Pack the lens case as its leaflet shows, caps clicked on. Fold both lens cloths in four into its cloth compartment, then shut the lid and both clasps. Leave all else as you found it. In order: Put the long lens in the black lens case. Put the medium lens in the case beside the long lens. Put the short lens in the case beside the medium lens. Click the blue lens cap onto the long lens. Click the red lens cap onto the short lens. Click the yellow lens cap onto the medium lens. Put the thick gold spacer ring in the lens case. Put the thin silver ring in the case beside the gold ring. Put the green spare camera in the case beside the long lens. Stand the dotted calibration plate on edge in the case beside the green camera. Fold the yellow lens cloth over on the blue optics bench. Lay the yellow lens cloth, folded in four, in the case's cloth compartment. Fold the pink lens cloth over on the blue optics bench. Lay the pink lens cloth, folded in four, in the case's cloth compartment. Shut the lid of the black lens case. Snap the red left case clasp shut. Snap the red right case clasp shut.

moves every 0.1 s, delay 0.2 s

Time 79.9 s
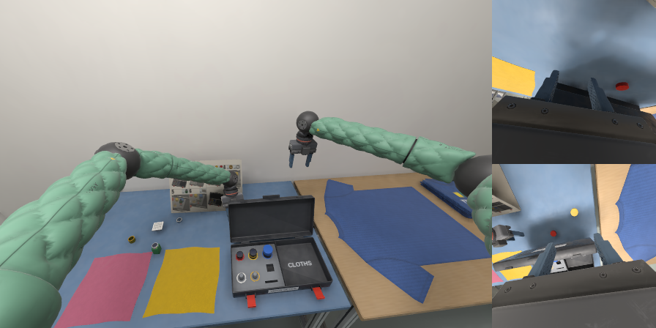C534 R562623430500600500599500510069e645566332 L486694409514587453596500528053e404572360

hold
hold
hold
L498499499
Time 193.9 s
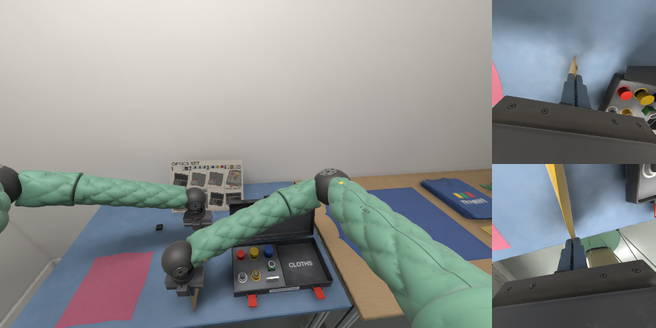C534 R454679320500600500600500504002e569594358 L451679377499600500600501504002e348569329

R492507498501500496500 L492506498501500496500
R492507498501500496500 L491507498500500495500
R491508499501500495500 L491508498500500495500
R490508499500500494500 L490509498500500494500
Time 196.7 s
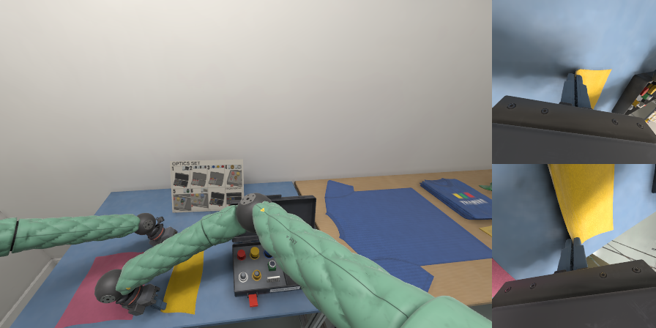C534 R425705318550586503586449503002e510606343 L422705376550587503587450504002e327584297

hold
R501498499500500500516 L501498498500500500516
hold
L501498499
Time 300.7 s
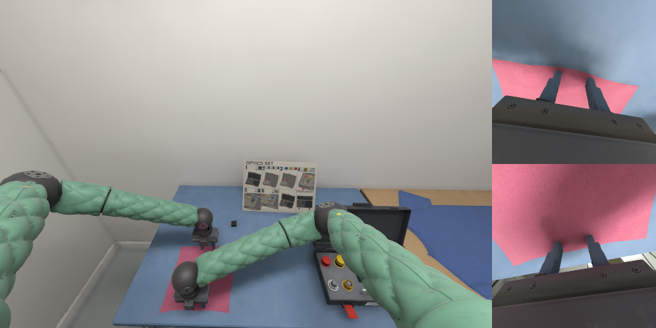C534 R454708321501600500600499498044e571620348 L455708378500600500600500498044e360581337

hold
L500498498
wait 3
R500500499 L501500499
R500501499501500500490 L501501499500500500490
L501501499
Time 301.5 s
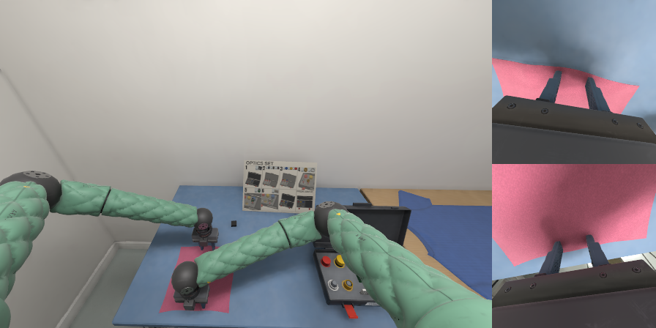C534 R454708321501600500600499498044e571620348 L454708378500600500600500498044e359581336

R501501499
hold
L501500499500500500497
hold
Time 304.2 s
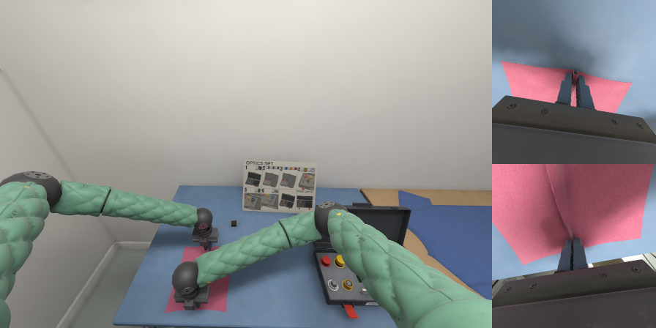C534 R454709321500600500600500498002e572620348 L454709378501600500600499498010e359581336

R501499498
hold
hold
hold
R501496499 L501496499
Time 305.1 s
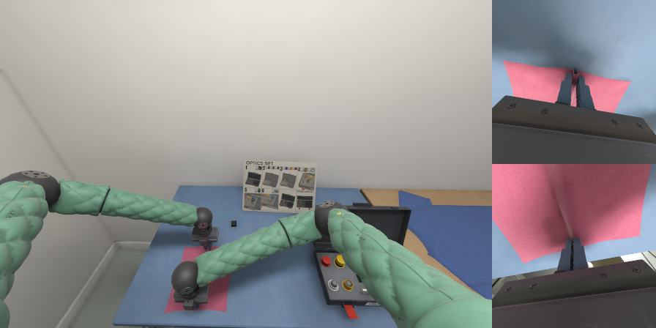C534 R454707320500600500600500498002e572619348 L455707378501600500600499498010e359581336

R500486499 L501485499
R501486499 L501486499
R501486499 L500486499
R501488499 L500489498
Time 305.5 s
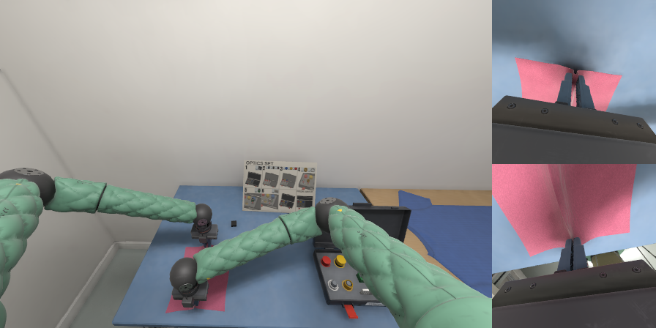C534 R453702321500600500600500498002e572617349 L455701378501600500600499498010e357578336

R501492499 L501492499
R501496499
hold
hold
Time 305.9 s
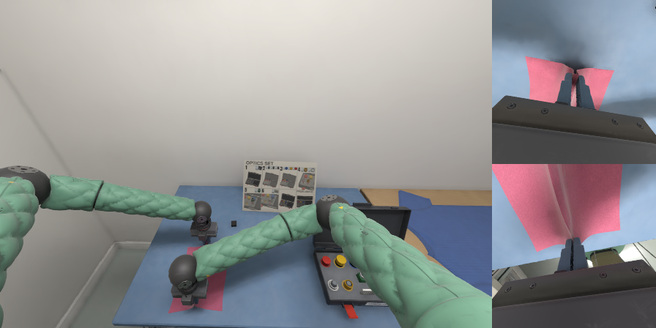C534 R454698321500600500600500498002e572615350 L455698378501600500600499498010e356576335

hold
R501495499 L501494498
R501490499 L502489499
R501484499 L503484499e503491504
R502481499 L503480499e503490504
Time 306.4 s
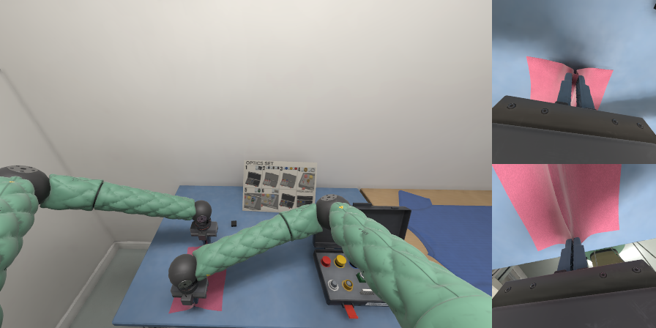C534 R454697321500600500600500498002e572614350 L455697378501600500600499498010e356576335

R503477500500501500500 L504476500500501501500
R503475500 L505475500
R503474501500501500500 L507474500500502500500
R504474500500501500500 L507474500
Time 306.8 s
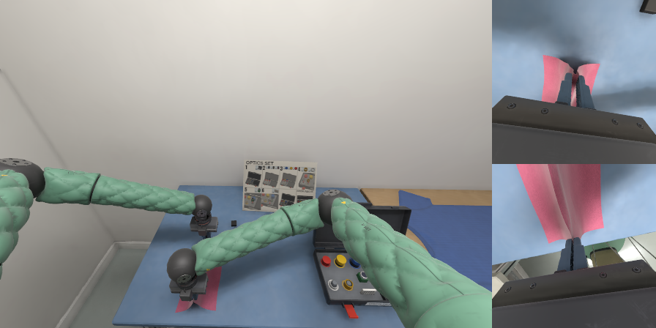C534 R454689321500600500600500497002e573610352 L456689378500600500600500497010e355570335

R505477500500502500500 L507477501500501500500
R505481501 L507481501500501500500
R504486500 L507486500
R503491500500501500500 L505490500500501500500
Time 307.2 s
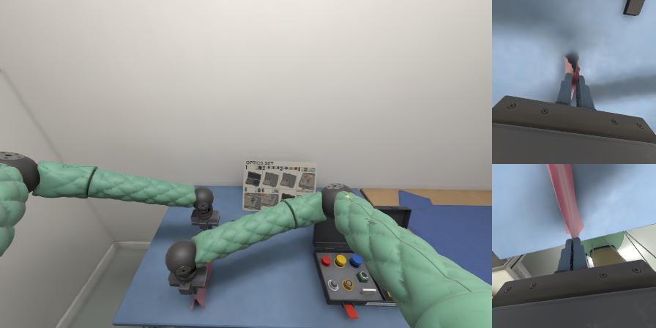C534 R456679321500600500600500495002e575605354 L458679379500600500600500495010e355566335

R502494499 L503494500
hold
hold
hold
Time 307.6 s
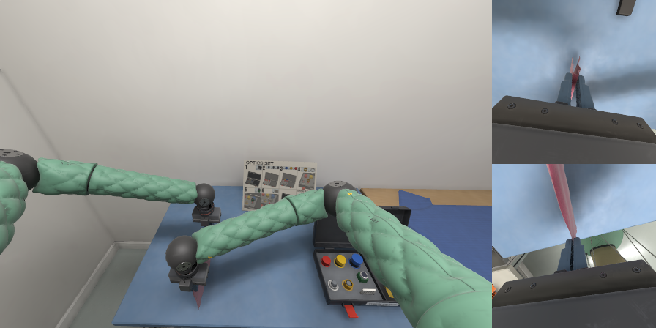C534 R456676322500600500600500494002e576603355 L460676379500600500600500494010e355564336

hold
hold
R501499499
hold
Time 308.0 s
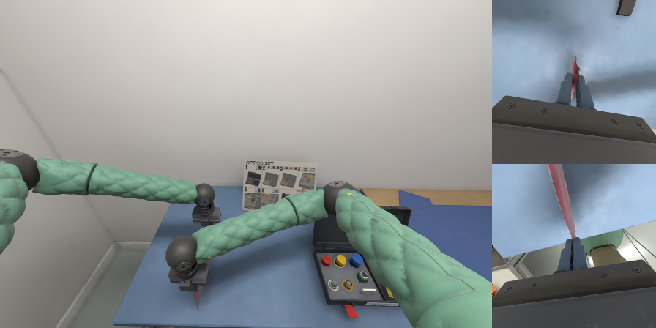C534 R456676322500600500600500494002e576603355 L460676379501600500600499494010e355564336

hold
hold
hold
hold
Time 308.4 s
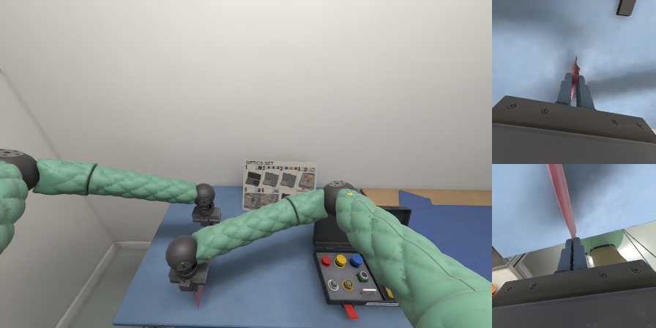C534 R456676322500600500600500494002e576603355 L460676380500600500600500494010e355564336

R499500499500500499500 L498500499
R496502499 L495502499500500499500
R492505499500500498500 L492504499500500498500
R489507499500500497500 L489506499500500497500
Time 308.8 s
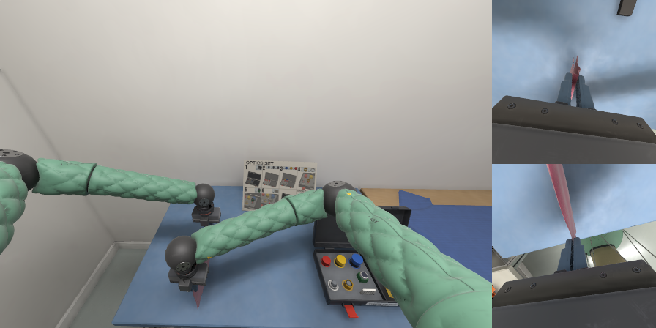C534 R456676322501600500600499494002e575603355 L459677380501600500600499494010e355564336

R486507499500500496500 L487507500500500496500e491504492
R485507500500500496500 L485507500500500495500
R485507500500500495500 L484506500500500495500
R485507499500500494500e472507497 L485507499500500495500
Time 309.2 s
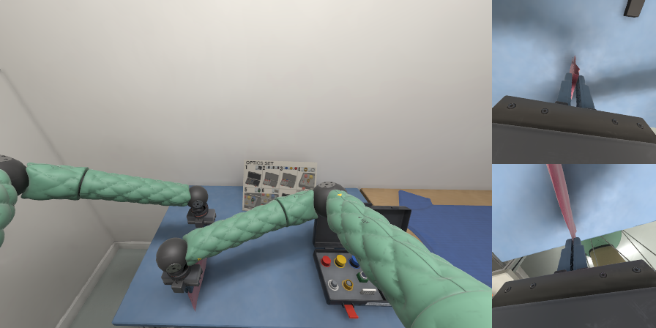C534 R451680322505600500600495494002e568604355 L454680380506600500600494494010e351566332

R484507499500500494500e471506497 L485508499500500494500
R485508500500500494500 L486509499500500493500
R488508500500500494500 L487508500500500494500
R490506499500500495500 L490506500500500495500
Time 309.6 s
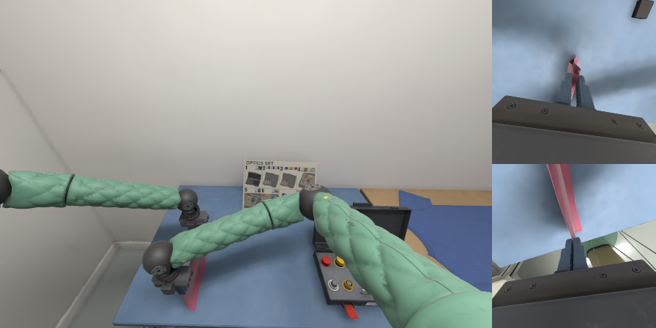C534 R444683322514599499599486494002e558606354 L448683380514599500599486494010e345568326

R493504500500500497500 L493504500500500496500
R496503500500500498500 L496502499
R499501499 L499500499500500499500
hold
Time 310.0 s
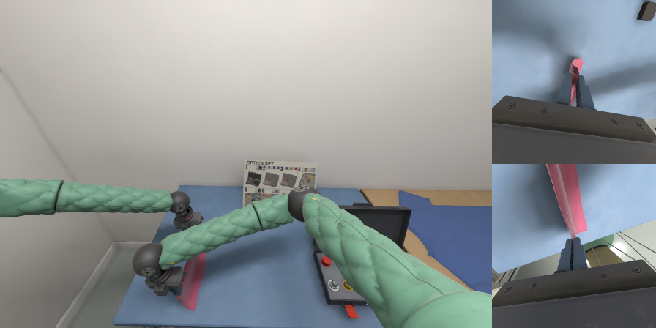C534 R440686323520598499598480494002e550607353 L444687380521598499598479494010e341570321

L501499499
hold
hold
hold
R499501499500500498500 L499501499500500499500
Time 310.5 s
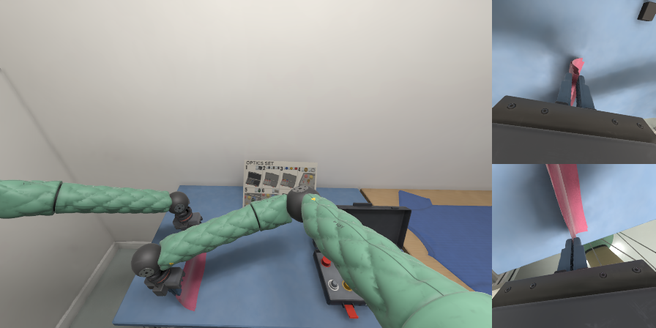C534 R440687323520598499598479494002e548607353 L443687380521598499598479494010e340571320

R497504499500500497500 L497503499500500498500
R493507499500500496500 L493507499500500496500
R491509499500500495500 L491509499500500495500
R489512499500500494500 L489511499500500494500
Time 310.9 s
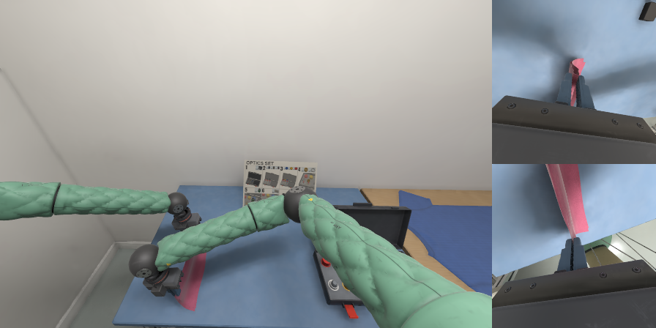C534 R439688323523597499597477494002e546607353 L442688380523597499597477494010e339571319

R489513500500500494500 L489512500500500493500
R489513500500500493500 L488514500500500493500
R489513500500500493500 L489513500500500493500
R488513499500500493500 L489513499500500493500
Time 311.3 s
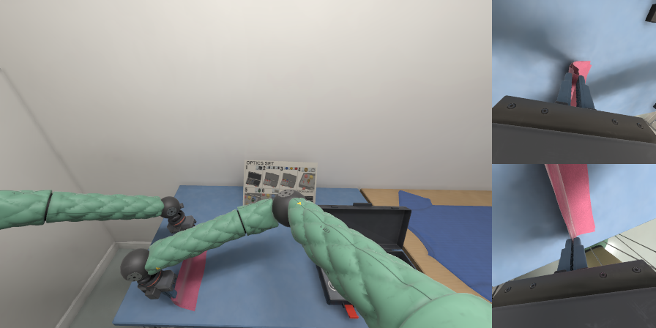C534 R434694323532595498595468494002e537609351 L437694381532595499595468495010e336575314

R488513500500500493500 L488513499500500493500e497511493
R488513499499499493500 L488514499500500493500e498514493
R488513499500500494500 L489512500500500493500e498514493
R490511500500500495500 L489512499500500494500
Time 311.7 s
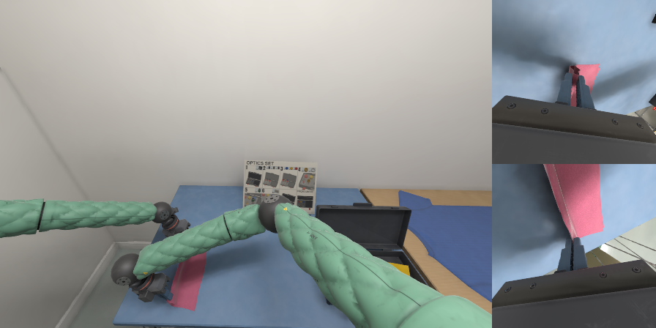C534 R429700323542591498591458494002e526611347 L432700381541591498591459495010e334579310

R492509500500500495500 L491508500500500495500
R494506499500500496500 L494506499500500496500
R496504499 L497503499
R499501499500500499500 L499501499500500499500
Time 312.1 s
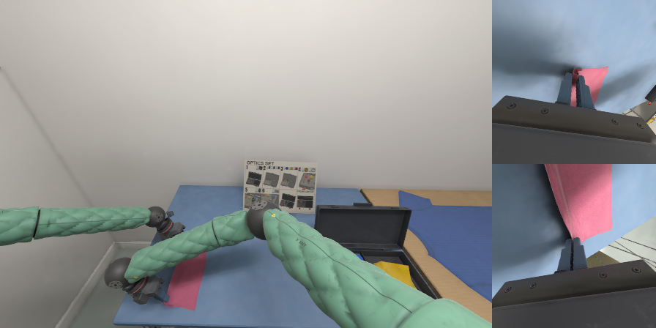C534 R425705324549587497587451495002e517613343 L428705382549587498587451495010e332583306

hold
hold
hold
R500498499500500500518 L501498499500500500510
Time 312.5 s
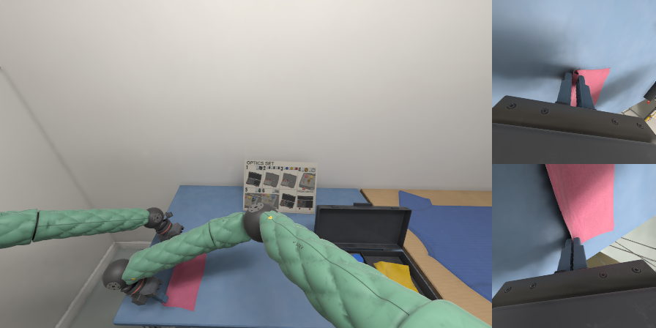C534 R424706324550586497586450495002e515614341 L427706382550586498586450495010e332584305

R499497499 L500497499
R496495499500500501500 L497495499500500501500
R493493500501500503500 L493492499500500503500
R492487500501500505500 L492487499500500506500
R494483500500499508505 L492482500500500508505
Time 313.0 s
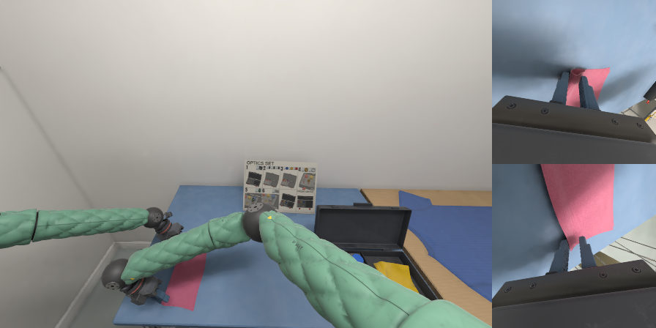C534 R423705324550587497587450495020e514614341 L427705381550587498586450495020e331584304

R500483499499498509500 L496482499500498508500
R506485499499496508505 L498484500499496508505
R512484499498494508500e522497509 L499485497498494509500e504488509
R516484500498491509505e529497511 L497484497497492510505
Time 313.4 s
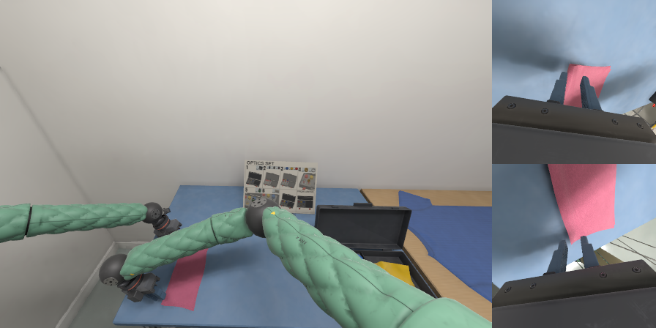C534 R421700324541591498591459496025e518611344 L424700382542591498591458496025e330579304

R520486502497489509500 L495485495496489510500
R522490503497486508505 L495490493495486508505
R523494505497485507500 L494493491495485506500
R523497506497484506505 L494496490495484506505
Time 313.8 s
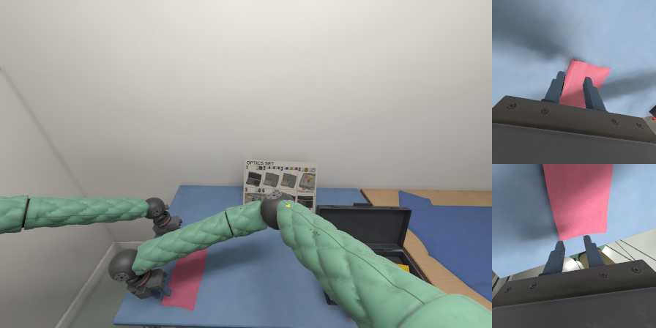C534 R426694324530595499595470508035e530609349 L422694381530595498595470508035e330573306

R522497508497483505500 L494497489495484505500e502498503
R521497509498483505505 L496497488495484504505e502498503
R520497509498483505500 L497497488496484504500
R520498509498483505505 L498498487496484505505
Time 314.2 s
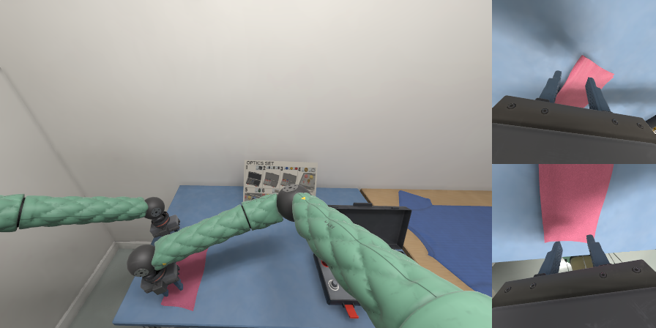C534 R435693327521598501593480531045e542605353 L419693377523597497593479531045e329571305

R519497510499484505500 L499497487496484505500
R518498510499484505505 L499497486496484504505
R516498509499483505500 L499497486497484504500
R514498511499483505500 L500497486498483504500
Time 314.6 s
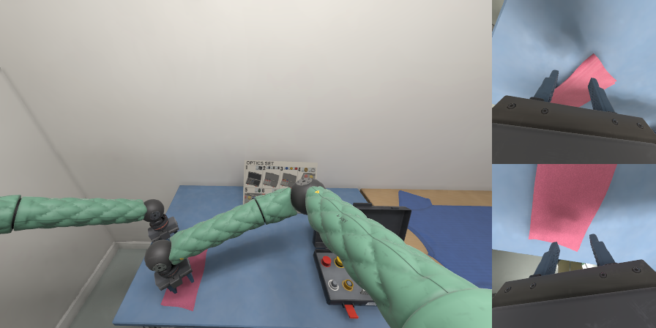C534 R443692332513599503584487553055e553600356 L418692373517598496584487553055e328570304

R512497511499483504500 L501498486498483503500e499500499
R512498512499484503500 L501498486498483502500
R510499511499484503500 L501498486498484502500
R510499512499483503500 L501499486498483502500
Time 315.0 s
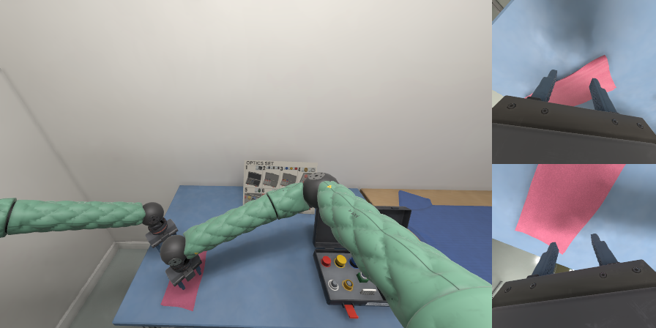C534 R448692336506600504570493571060e562596358 L417692367514599496570493571060e326570301

R508498511499483503500 L503499486499484502500
R507498511499484503500 L504499486499484503500
R506499511499484503500 L504498486499483503500
R506499511500483503500 L505498487499483502500e501501502
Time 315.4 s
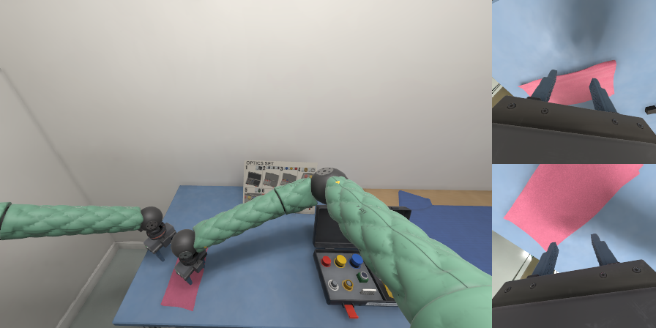C534 R452692341501600503551497586060e568593359 L417692362512599497551497586060e325571299

R505498510500483503500 L506499487500483502500
R504498509500484502500 L507499487500484502500
R503499509500485502500 L507499488499485502500
R502499507500487502500 L506498491500488501500
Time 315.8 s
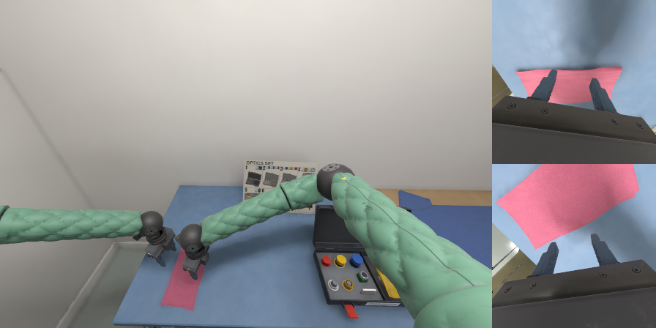C534 R454692346496600502529499596060e572589360 L419692357509600498529499596060e324571298

R502499505500491502500 L506498493500491501500
R501498503500494501500 L504499495500494501500
hold
L501499498
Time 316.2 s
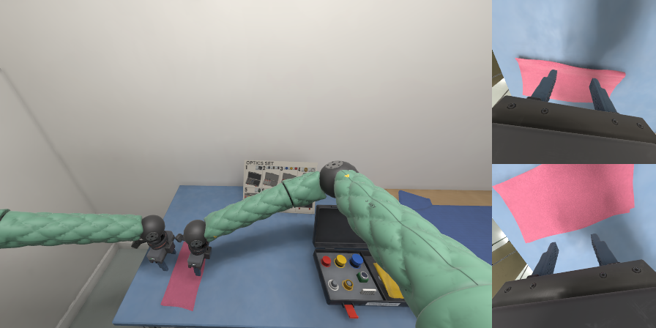C534 R454692350493600501511500599060e574587360 L421692354507600500511500599060e324573297

hold
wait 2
R500503499 L501502499500499501500
R498507499500500499500 L502507499500499502500
R497513499500499498500 L503513498500500503500
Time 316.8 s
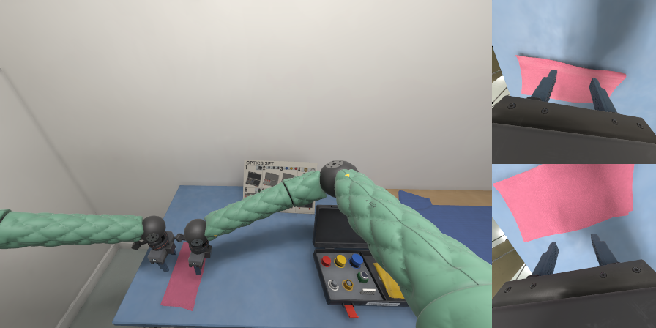C534 R454692350493600501509500600060e574587360 L421692353507600499509500600060e324573297

R495516500500499497500 L503516499501500503500
R495518500500500497500 L503517499501500503500
R495518499500500497500 L503518498500500503500e512509516
R497519499500500497500e485516496 L503518498500500503500
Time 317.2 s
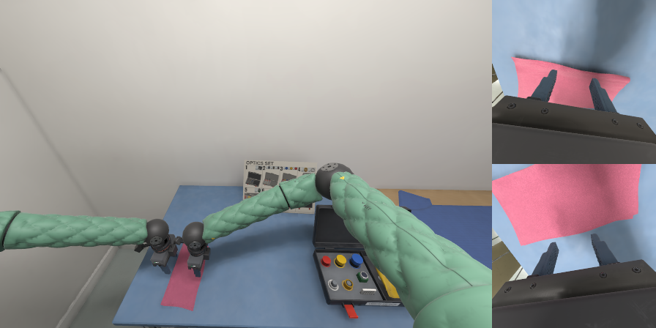C534 R453697350496600500508500600060e570590360 L422697353504600500508500600060e326576301

R498518500e488518495 L503517499
R499514499 L502514498
R500508499 L501508498
L501503499
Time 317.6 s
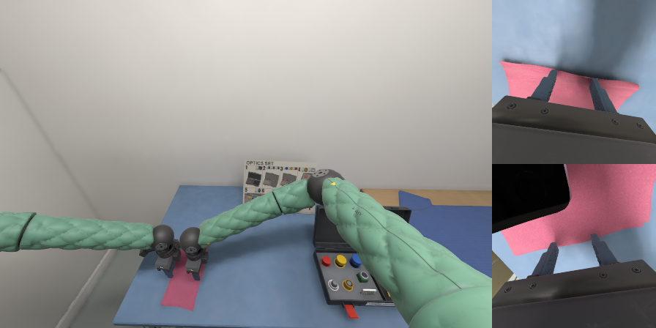C534 R451705350500600500508500600060e565595358 L423705353500600500508500600060e330579305

hold
hold
hold
R500500500 L501500500
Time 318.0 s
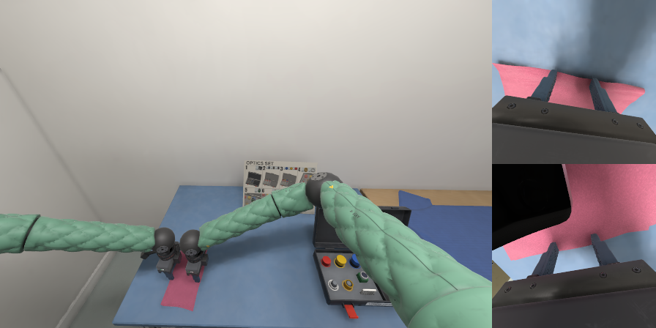C534 R451708350500600500508500600060e564597358 L423708353500600500508500600060e331580306

R500501500 L502501500
R500502499 L502502499
R501502499 L501501499
R501501499
R501501499500500500490 L500501499500499500490
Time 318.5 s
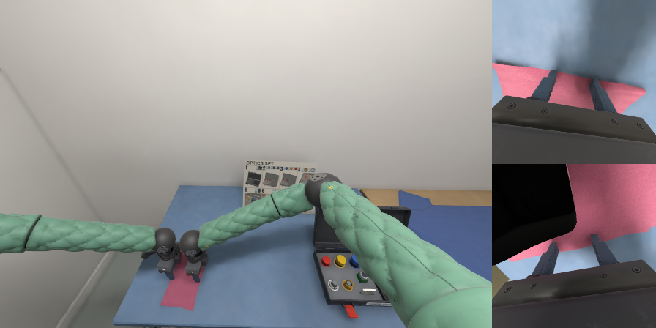C534 R450708351500600500508500600060e564597358 L423709353500600500508500600060e331581306

R501501499500500500490 L501501499500499501490
R501501499500500500490 L500501498500500501490
L501501498
hold
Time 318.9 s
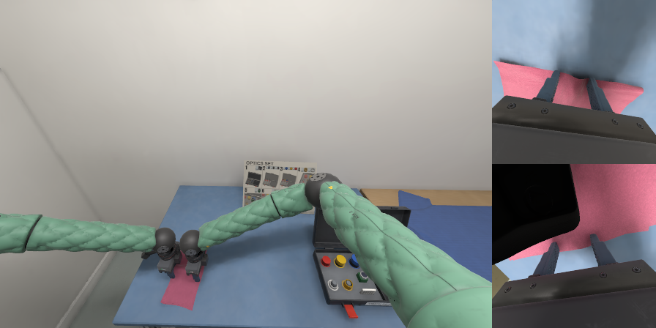C534 R450709351500600500508500600050e563597358 L423709354500600500507500600050e331581307

L500501498500500500500
R501501499500500500493 L500501498500500500493
hold
hold
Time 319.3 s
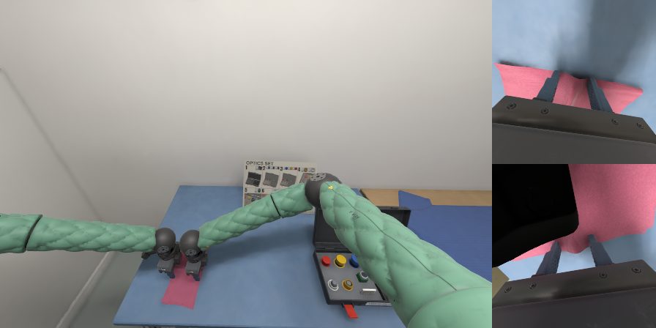C534 R450708351500600500508500600044e563597358 L423709353500600500508500600050e331581306

hold
hold
hold
R501501499500500500490 L501501498500500500490
R501501499500500500490 L501501498500500500490
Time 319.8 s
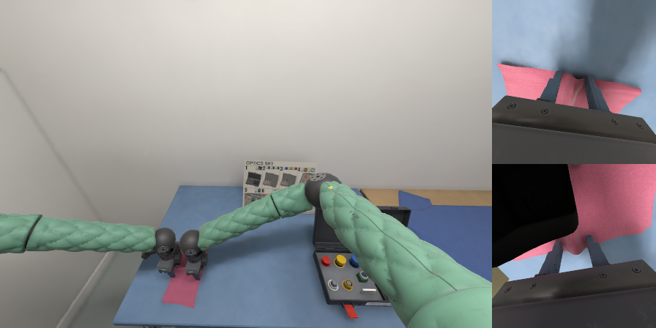C534 R450708351500600500508500600044e563597358 L423709353500600500508500600043e331581306

R501501499500500500490
hold
R501501499500500500493 L500501498500500500494
hold
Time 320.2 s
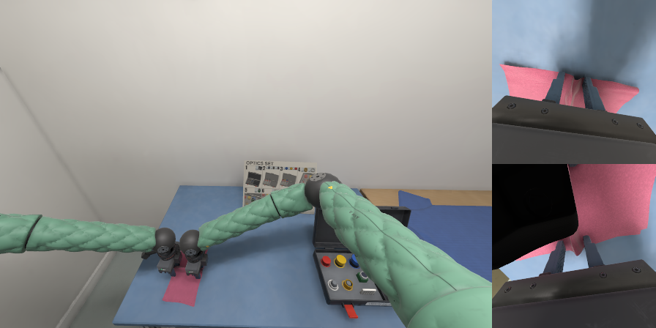C534 R450708351500600500508500600034e563597358 L423709353500600500508500600033e331581306

hold
hold
R502501499500500500492 L501501499500500501490
L501501499500500501490
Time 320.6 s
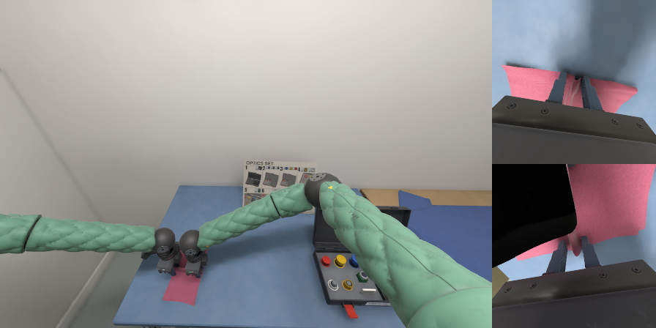C534 R450708351500600500508500600027e563597358 L423709353501600500508500600028e331581306

hold
hold
R501501499500500500490 L500501498500500500493
R501501499500500500490
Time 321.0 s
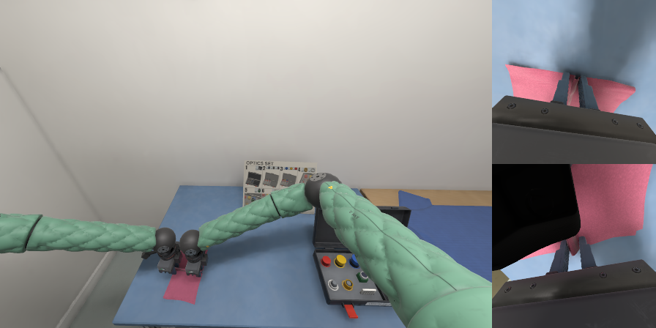C534 R450708351500600500508500600019e563597358 L423709353500600500508500600018e331581307

R502501499500500500503
R502501499
R502501499500500500495 L500501498500500500494
R501501499500500500494 L500501498500500500494
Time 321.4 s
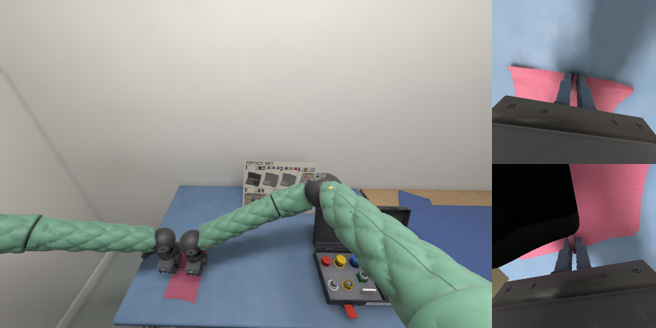C534 R450708351500600500507500600012e563597358 L423709353500600500508500600012e331581306

R501501499500500500494
L500501498500500501500
R502501499
hold
